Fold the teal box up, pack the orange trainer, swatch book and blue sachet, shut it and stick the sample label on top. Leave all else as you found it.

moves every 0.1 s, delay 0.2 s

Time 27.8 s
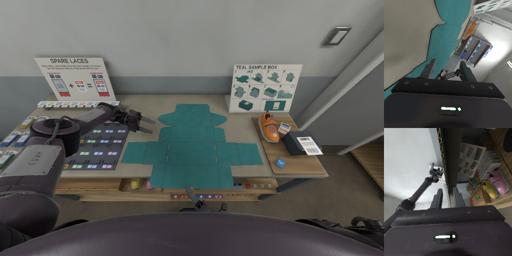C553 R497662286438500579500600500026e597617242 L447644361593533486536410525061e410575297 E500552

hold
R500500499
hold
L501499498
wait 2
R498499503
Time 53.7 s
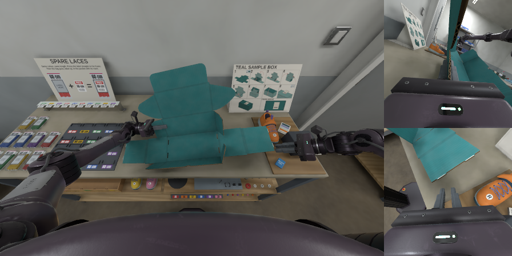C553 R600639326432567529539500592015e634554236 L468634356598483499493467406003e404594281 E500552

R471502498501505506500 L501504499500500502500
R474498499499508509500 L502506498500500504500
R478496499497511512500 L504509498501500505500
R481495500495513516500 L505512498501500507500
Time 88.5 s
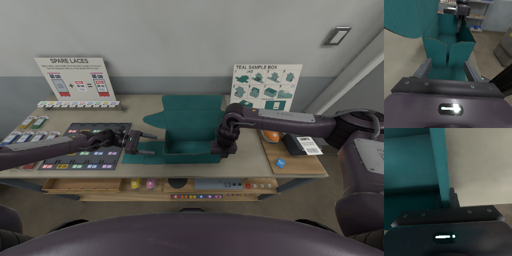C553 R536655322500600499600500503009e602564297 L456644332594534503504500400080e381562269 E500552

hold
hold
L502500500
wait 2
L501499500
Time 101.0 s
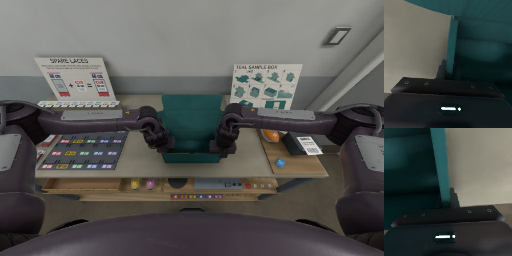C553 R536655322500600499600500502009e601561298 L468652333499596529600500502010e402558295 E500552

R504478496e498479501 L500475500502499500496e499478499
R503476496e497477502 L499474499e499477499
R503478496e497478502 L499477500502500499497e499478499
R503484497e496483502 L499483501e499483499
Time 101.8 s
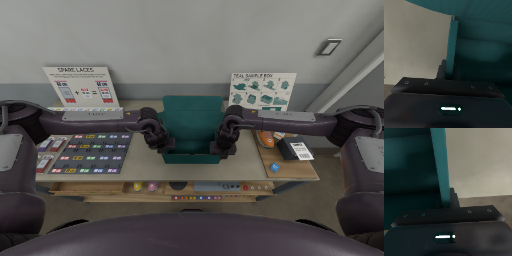C553 R536656321499600500600501502009e601562298 L468653333499596529600500502009e402558295 E500552

hold
hold
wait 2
B500493505
B499480514
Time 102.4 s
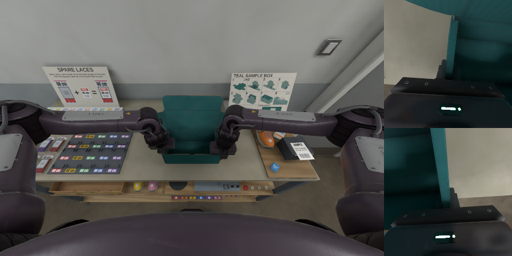C553 R536656321499600500600501502009e601562297 L468652333499596529600501502009e402558295 E500552

B498467524
B497457530
B496451533
B497450534
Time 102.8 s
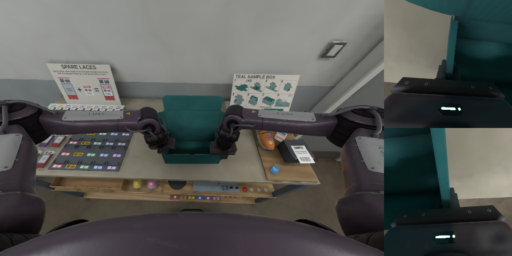C553 R537656321499600499600501502009e606562298 L469653333499596529600500502009e406558294 E500552

B498455531
B498466525
B498479516
hold
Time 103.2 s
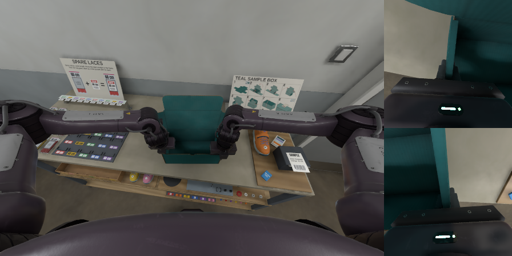C553 R535656321498600500600502502009e600562299 L467652333498596530600501502009e401558295 E500552

hold
hold
hold
R506500497
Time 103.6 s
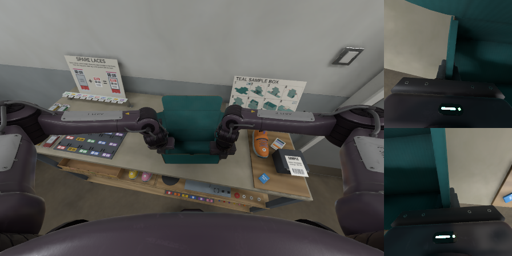C553 R535656321499600499600501502009e601562298 L467653333499596529600500502009e402558295 E500552

hold
hold
hold
hold
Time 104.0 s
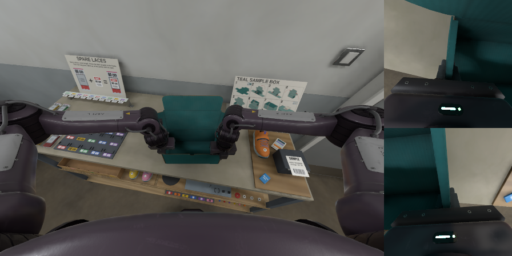C553 R535656321499600500600501502009e601562297 L468653333499596529600501502009e402558295 E500552

R499504501500500500500 L499504502500500500495
R500509504 L500510505
R501515509500500499500 L501517508500500499500
R501520511 L501521511
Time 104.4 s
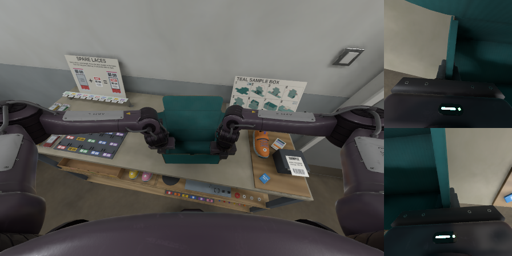C553 R536658322499600499600501502009e601563298 L468654334499596529600501502009e403559296 E500552

R501520508 L501521509
R501517505 L501518505
R500511501 L500511502
R500505499501500500521 L500506499501500499521
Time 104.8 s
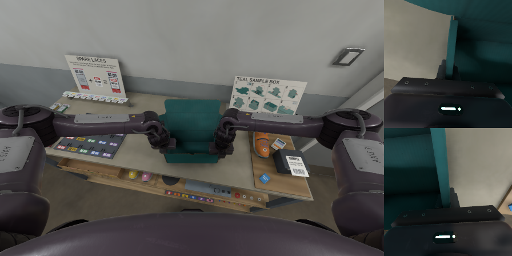C553 R536667326499600499600501501009e597567299 L468664338500596529600500501009e405564296 E500552

R500502499 L500502499
R500502499500500500500
hold
hold
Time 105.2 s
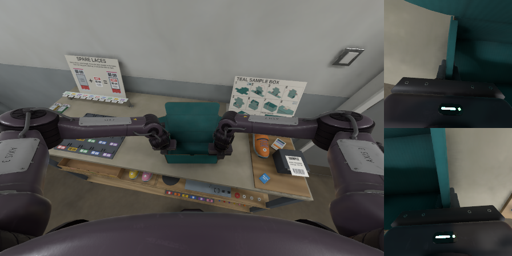C553 R536669327500600500600500501019e597568300 L468666339500596529600500501010e405565297 E500552

hold
hold
hold
R500493498 L499493499
R500482498 L499482499
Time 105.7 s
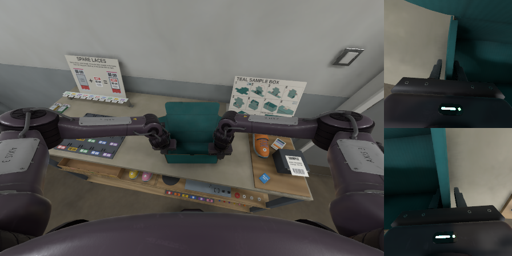C553 R536669327500600500600500501030e597568300 L468666339501596529600499501030e405565296 E500552

R500464499e505480501 L500466499
R501452499e504464503 L500454497
R503451498500504500500e503457503 L498449497501503500500
R507458499500511500540 L494451497502507500500
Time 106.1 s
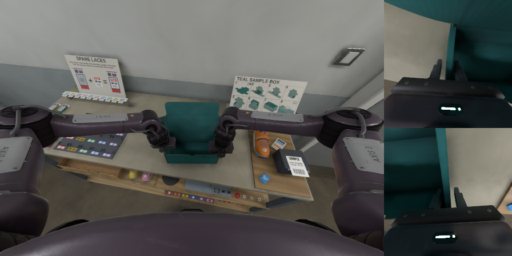C553 R536657326500600500600500501030e599559299 L468655338501596529600499501030e402558295 E500552

R515472501501523499540e510475493 L488456497504514499500
R522486502501533499540e511479491 L483461496506522498500
R527495504501540499540e513487489 L479464495508527497500
R531499504502544499540 L476467494508530497500
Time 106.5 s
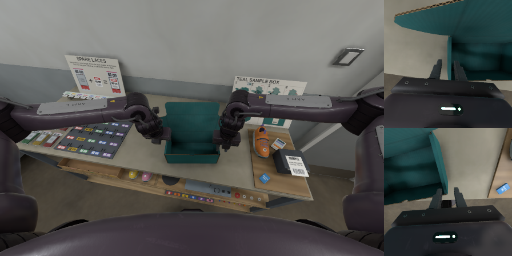C553 R540642327500600501597500476030e603546296 L464635338507594534599498485030e390550285 E500552

R534500504502544499535 L477471497508532497500
R538501506501544498500 L481476503507532498500e481497462
R540501509501545498500 L485487512504532499500
R541502513501545498500e507497492 L488496520502533499500
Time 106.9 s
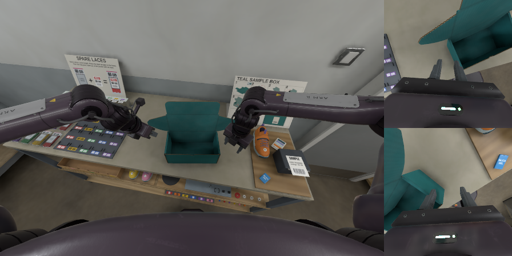C553 R555641330503600502561500421073e612547290 L454620337528589537581499441030e377548263 E500552

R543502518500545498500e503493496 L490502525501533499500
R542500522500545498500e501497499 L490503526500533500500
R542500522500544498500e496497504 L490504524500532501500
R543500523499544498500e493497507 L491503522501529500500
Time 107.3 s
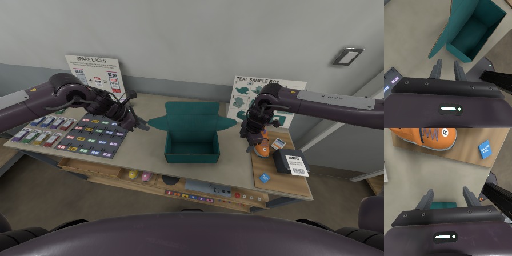C553 R573642337506600500495500400073e615546286 L448619346544587521543500409030e380547270 E500552

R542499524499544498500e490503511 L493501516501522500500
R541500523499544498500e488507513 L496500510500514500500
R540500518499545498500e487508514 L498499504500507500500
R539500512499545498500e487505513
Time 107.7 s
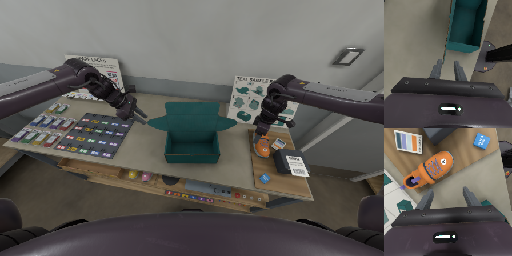C553 R592643348507600493432499427073e612546289 L444620355549587502505500400030e389544282 E500552

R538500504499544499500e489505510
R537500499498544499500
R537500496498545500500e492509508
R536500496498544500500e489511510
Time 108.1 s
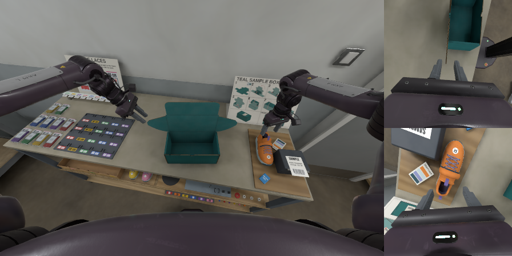C553 R610644353501599487401500488073e609550292 L444621355549587500501500400030e389543282 E500552

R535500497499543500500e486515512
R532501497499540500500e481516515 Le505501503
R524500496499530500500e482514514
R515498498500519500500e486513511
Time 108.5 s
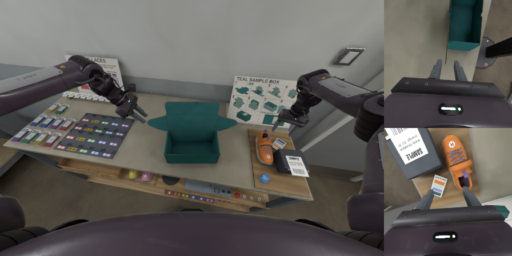C553 R626645352491599487416499554073e604555296 L444622356549587501501500400030e389544283 E500552

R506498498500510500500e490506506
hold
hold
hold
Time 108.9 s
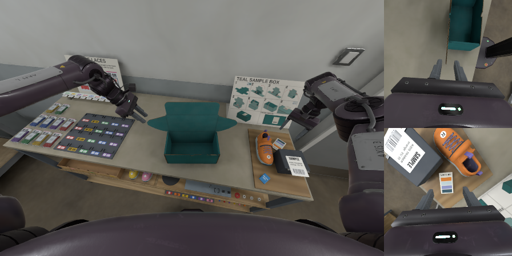C553 R632644353487598488432500573073e601557298 L444621355549587501501500400030e389544282 E500552

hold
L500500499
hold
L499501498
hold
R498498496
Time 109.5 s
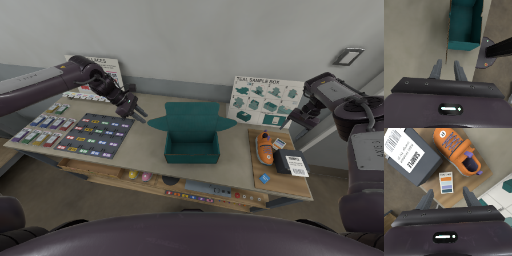C553 R632644353487599488432500573073e601556298 L444621356549587501501500400030e389544282 E500552

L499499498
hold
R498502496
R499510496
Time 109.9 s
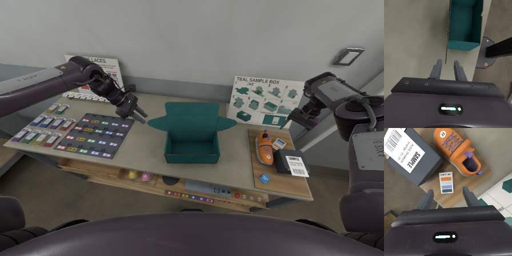C553 R632644353487599488432500573073e601556298 L444621355549587500501500400030e389544282 E500552

R500520496501500499500
R501534496503500497500
R502545495503501497500
R503544495503501497500
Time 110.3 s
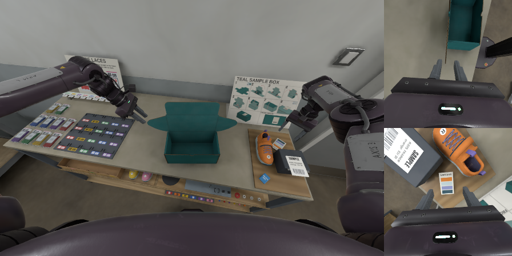C553 R633651352489599489432500573073e602561297 L444621355549587501501500400030e389544282 E500552

R501537496e491525500
R499526497e488521502
R498516497501500499500e488518502
R498509498e491512501
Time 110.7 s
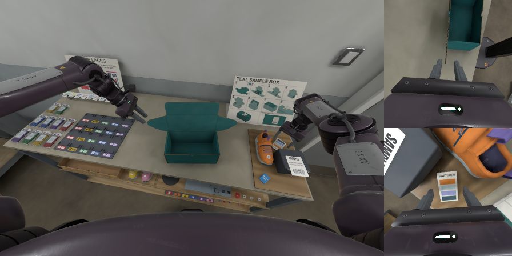C553 R634669351492599492432500574073e598572297 L444621355549587501501500400030e389544282 E500552

R499506497
hold
hold
R499499497500500500497
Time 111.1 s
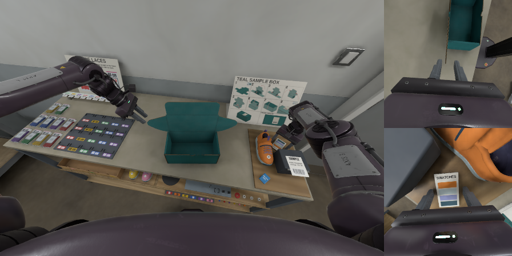C553 R634674352492599493432500574073e597576297 L444621355549587501501500400030e389544282 E500552

hold
hold
hold
hold
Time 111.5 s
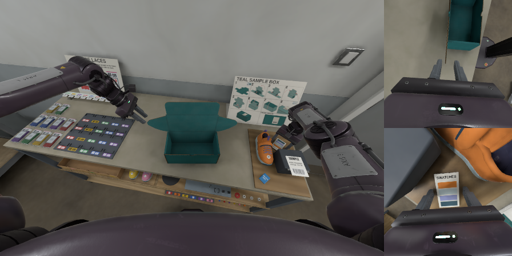C553 R634674352492599493432500574073e596576297 L444621355549587501501500400030e389544283 E500552

R498499497500500500497
hold
R498499497500500500497
hold
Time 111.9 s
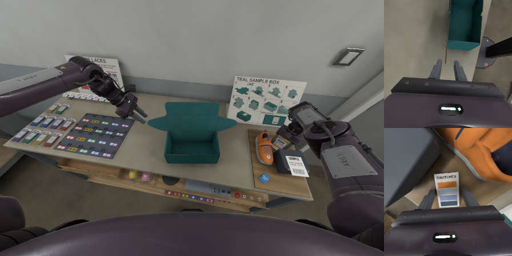C553 R634674352492599493432500574067e596576297 L444621355549587501501500400030e389544283 E500552

R499499497500500500497
hold
R498499497500500500497
hold
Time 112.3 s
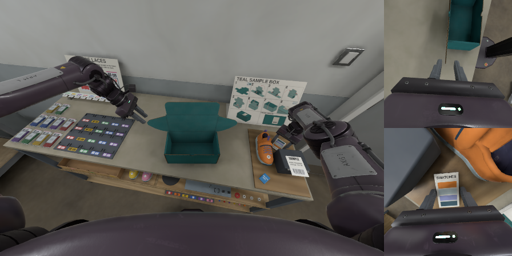C553 R634674352492599493432500574061e596576297 L444621355549587501501500400030e389544283 E500552

R498499497500500500497
hold
R499499497501500500497
hold
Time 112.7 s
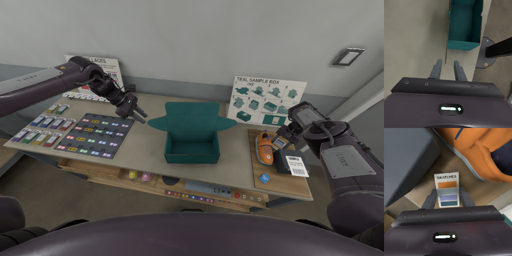C553 R634674352492599493432500574055e596576297 L444621355549587501501500400030e389544282 E500552

hold
hold
R499499497500500499500
hold
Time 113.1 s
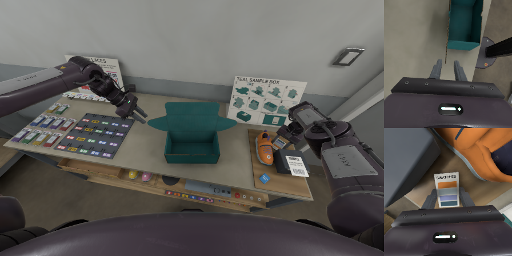C553 R634674352492599493432500574054e597576297 L444621355549587501501500400030e389544282 E500552

hold
R499494497
R499488497
R498477497
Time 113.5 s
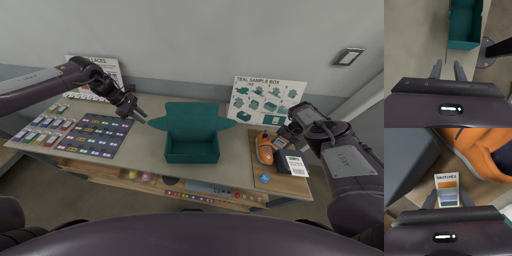C553 R634673352492599493432500574054e597575297 L444621355549587500501500400030e389544282 E500552

R498465497
R498454496
R495450496
R487455500500498500500
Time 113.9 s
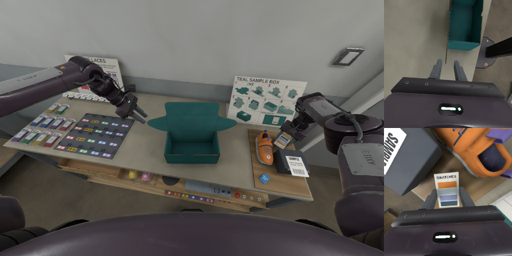C553 R634659352493600493432500574054e605564293 L444621355549587500501500400030e389544282 E500552

R475466505500495500500
R460480511500493499500e497485504
R448492515501491499500e492491508
R441497515502489499500e489496509
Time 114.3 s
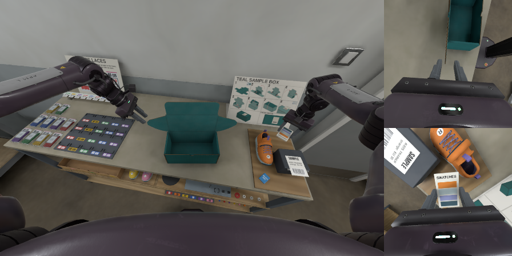C553 R624644355494600494427500569054e610552291 L443620355549587501501500400030e389544283 E500552

R440499511502489499500e488498511
R442499503502489499500e491499508
R446499493502490499500e496499503
R451499477502491499500e506499494
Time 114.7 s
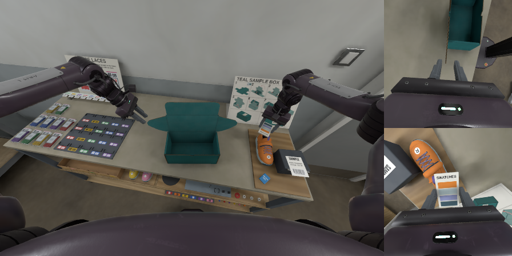C553 R598644360497600495417500555054e608551292 L444622355549587500501500400030e389544282 E500552

R456499464501491500500e513499489
R458499458501492500500e512500488 Le504500504
R457499458501492500500e507500493
R453500468501491500500
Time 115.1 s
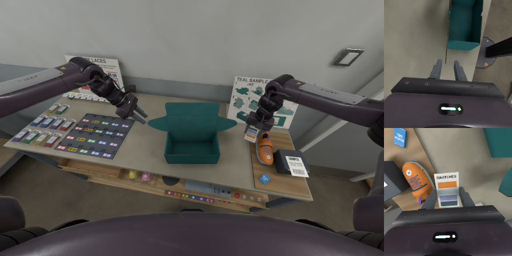C553 R577644347499600498410500544054e613551288 L444621355549587500501500400030e389544282 E500552

R447500481502489500500
R442500491502488499500
R438499499502488499500e464501531
R438499503502487500500e458499531
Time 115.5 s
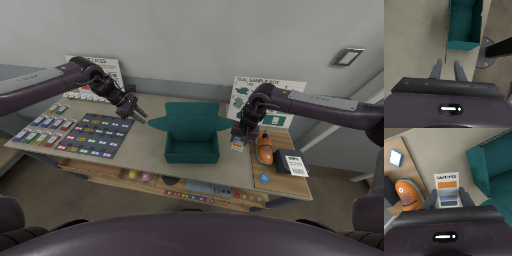C553 R554644337500600501404500529054e608552293 L444621356549587501501500400030e389543283 E500552

R439499505502486500500e454501529
R442498509503486500500e453502526
R448500511503488500500e453501521 Le503501504
R461500510502491500500e462500514
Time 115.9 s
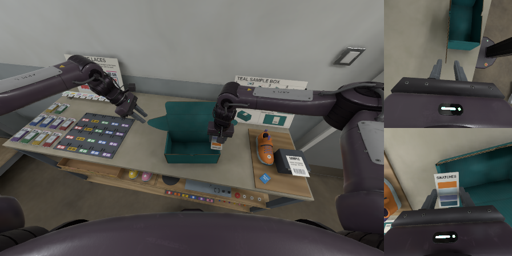C553 R527644340501600504400500508054e589552305 L444622355549587501501500400030e390543282 E500552

R475499507502494501500
R489498503501497501500
R499499500
hold
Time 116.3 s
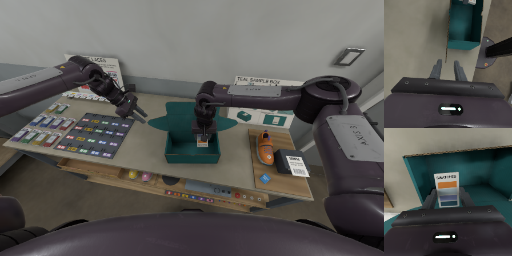C553 R515644343500600506400500498054e578551308 L444621355549587500501500400030e390544282 E500552

hold
hold
hold
hold
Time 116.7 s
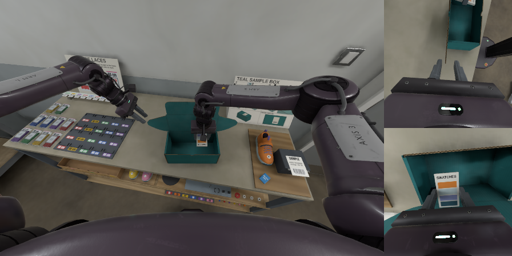C553 R514644343500600507400500498054e578551309 L444621355549587501501500400030e390544282 E500552

R502500499
hold
hold
hold
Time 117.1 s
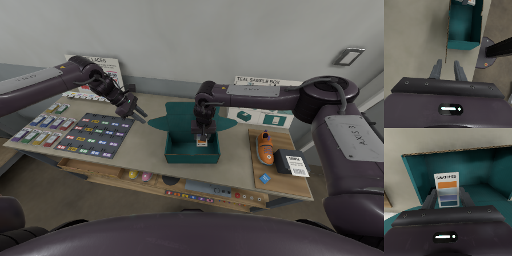C553 R515644343500600506400500498054e578551309 L444621355549587501501500400030e390544282 E500552

hold
R502504500501499500500
R503512501501498500500
R504524501
R503533500500499500500
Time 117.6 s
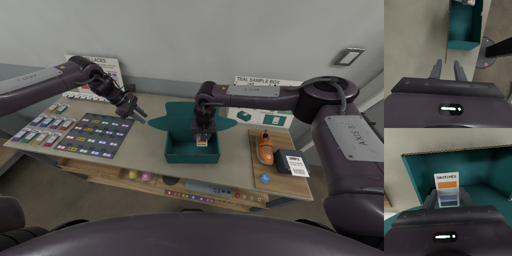C553 R515646344500600507400500497054e578553309 L444621355549587501501500400030e390544282 E500552

R501538499
R501538499e489519501
R501533499
R501527499
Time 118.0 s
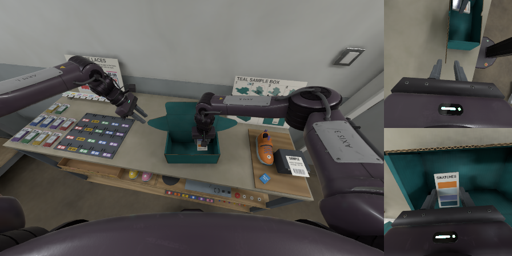C553 R515661344500600507400500496054e575561309 L444621355549587501501500400030e390544282 E500552

R501521499
R501516499
R501510499
R501506498501500500511
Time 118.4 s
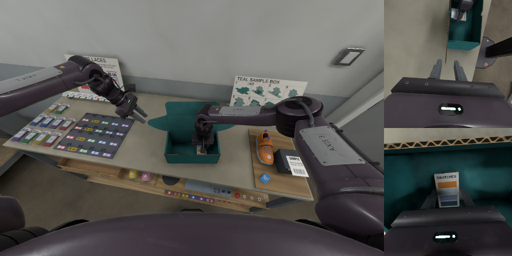C553 R515672344500600507400500496054e572567308 L444621355549587501501500400030e390544282 E500552

R501504498
hold
hold
hold
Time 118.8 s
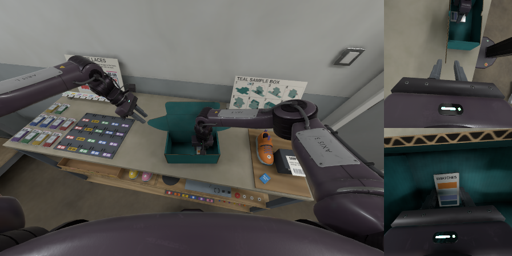C553 R515675345500600508400500496055e572568308 L444621355549587501501500400030e390544282 E500552

hold
hold
hold
hold
hold
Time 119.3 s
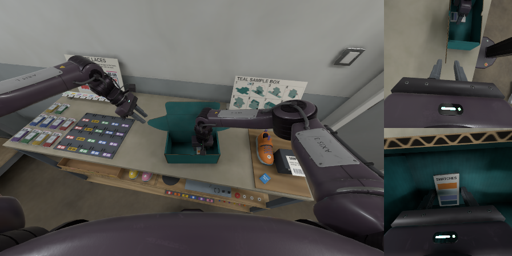C553 R515675344500600508400500496065e572568308 L444621355549587501501500400030e390544282 E500552

hold
R502499499
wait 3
R501491499
R501480499
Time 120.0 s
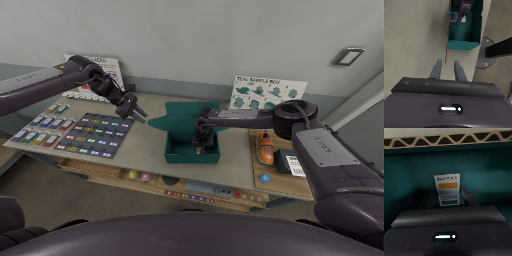C553 R516675344500600508400500496065e572568308 L444621355549587501501500400030e390544282 E500552

R500467499e504482502
R500456498e506475502
R501449498e508473501
R503449497e508474500
